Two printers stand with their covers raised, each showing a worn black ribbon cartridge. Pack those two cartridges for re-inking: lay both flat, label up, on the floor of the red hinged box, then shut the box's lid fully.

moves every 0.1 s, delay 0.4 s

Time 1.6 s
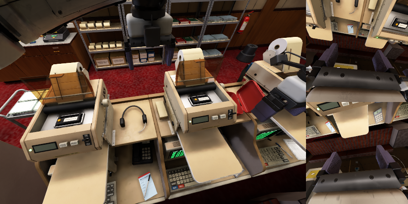C549 R585565295500600500598500519094e646544246 L498544323500600500598500519094e445515263

hold
L495504500500497500500
L487510500500493500495
L477516501500489500500
L470520500500485500491
L466522500500482500500
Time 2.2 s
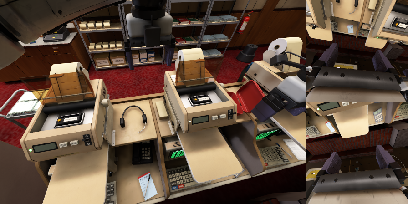C549 R585565295500600500598500519094e646544246 L498544323500600500598500519094e445515263

L463522500500481500497e468500493
L462521500500482500500e469500491
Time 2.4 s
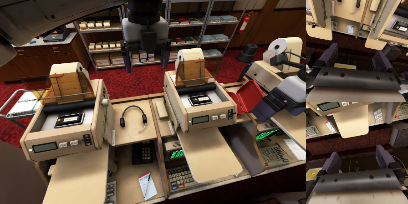C549 R585565295500600500598500519094e646544246 L493548323500600500596500528089e439515263

L462520499500482500496e470501491
L462520499500482500500e472503491
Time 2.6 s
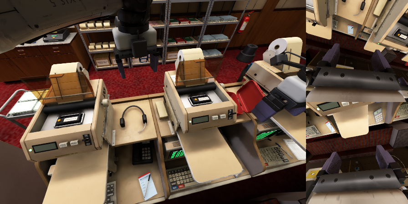C549 R585565295500600500598500519094e646544246 L486553323500600500591500541085e432516262

L462520499500482500497e473504491
L462519499500482500500e474504491
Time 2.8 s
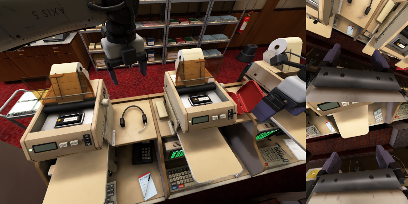C549 R585565295500600500598500519094e646544246 L477557324500600500585500553082e426516260

L462519499500481500496e475504491
L461519498499481500500e476505490
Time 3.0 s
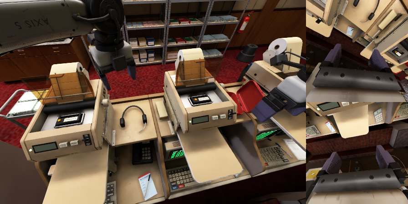C549 R585565295500600500598500519094e646544246 L469562323500600500577500564078e419516258

L461519498499482500497e477505490
L461519498500482500500e477507490
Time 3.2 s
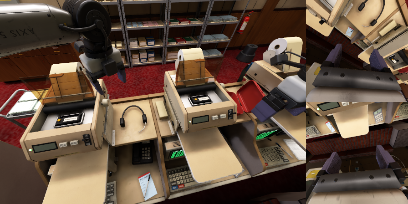C549 R585565295500600500598500519094e646544246 L461566323500600501568500574075e414517256

L462519499500482500497e474513492
L462519499500482500500e473517493
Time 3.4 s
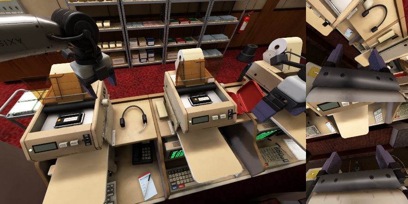C549 R585565295500600500598500519094e646544246 L453570323500600500556500583071e408518254

L462519498500482501496e475516492
L462519498500482501500e476516491
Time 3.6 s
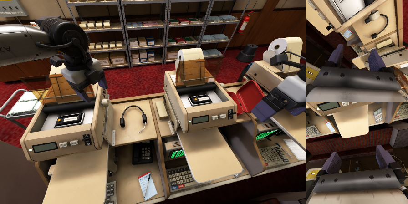C549 R585565295500600500598500519094e646544246 L444574322500600500545500590068e403520252

L462520498500482500497e475520492
L462520498500482500500e477519491
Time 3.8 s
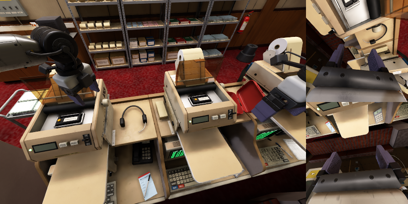C549 R585565295500600500598500519094e646544246 L436579322501600500532500595065e397523251

L462521498500482500497e479519491
L464521498500482500500e482518492
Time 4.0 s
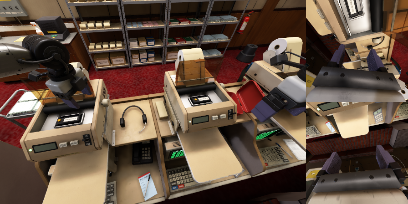C549 R585565295500600500598500519094e646544246 L428583322500600500519500598061e392527249

L465523498500483500500e483518492
L471522498500488500500e484520494
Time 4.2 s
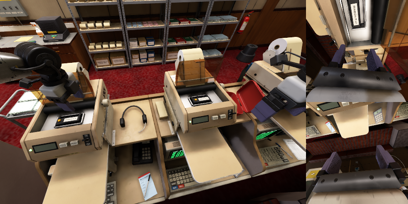C549 R585566295500600500598500519094e646544246 L420587321500600500505500600058e387531247

L480519498e488518497
L489512499e493511498
